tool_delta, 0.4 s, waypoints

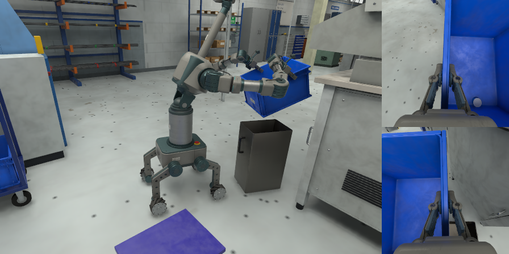R 710 294 1569, 80 53 28, 26 11 -96, 12. L 557 296 1828, 81 53 27, 26 10 -96, 12. Base. Camera 1135, 1 40 92, 100 -2 0

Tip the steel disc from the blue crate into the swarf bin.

R514500463508531506489 L513500459508532506488 B500500500
